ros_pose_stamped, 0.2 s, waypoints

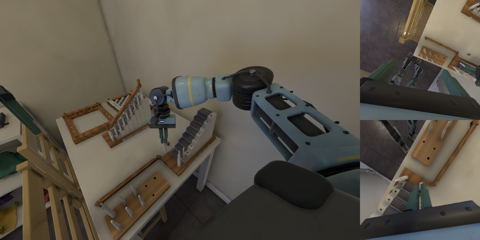R 545 -165 186, -24 13 -96, 47 88 0, 6. L 440 175 450, 0 0 -100, 47 -88 0, 110. Base. Head -29 38. Camera 175 -42 606, 69 -39 -62, -49 -87 0
right_pose: {position: {x: 0.5454, y: -0.1652, z: 0.1861}, orientation: {x: -0.241, y: -0.961, z: -0.034, w: 0.131}}
right_gripper: {position: 0.0061}
left_pose: {position: {x: 0.4400, y: 0.1755, z: 0.4498}, orientation: {x: -0.971, y: -0.240, z: 0.002, w: 0.002}}
left_gripper: {position: 0.1100}
base: {forward: 0.0000, left: 0.0000, turn_left: 0.000}
head: {pan: -0.512, tilt: 0.663}

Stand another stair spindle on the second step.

right_pose: {position: {x: 0.5314, y: -0.2118, z: 0.1968}, orientation: {x: -0.241, y: -0.961, z: -0.030, w: 0.133}}
right_gripper: {position: 0.0000}
left_pose: {position: {x: 0.4396, y: 0.1755, z: 0.4511}, orientation: {x: -0.971, y: -0.240, z: 0.001, w: 0.002}}
base: {forward: 0.0000, left: 0.0001, turn_left: 0.000}
